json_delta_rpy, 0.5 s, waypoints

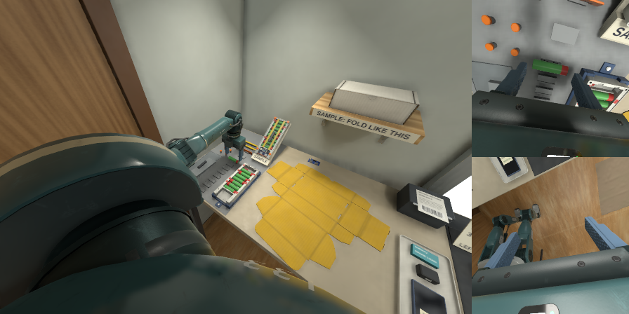R 284 -395 366, 0 0 -100, 0 -100 0, 110. L 501 521 48, 0 0 -100, 16 -99 0, 76. Base. Head 47 41. Camera 87 61 577, 51 55 -66, 73 -68 0

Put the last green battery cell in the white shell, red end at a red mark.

{"right": {"position": {"x": -0.2, "y": -0.3, "z": 0.0}}, "left": {"position": {"x": -0.3, "y": -1.3, "z": -16.1}, "grip": 0.54}, "base": {"forward": -0.1, "left": -0.1, "turn_left": 0.0}, "head": {"pan": -0.1, "tilt": 0.0}}
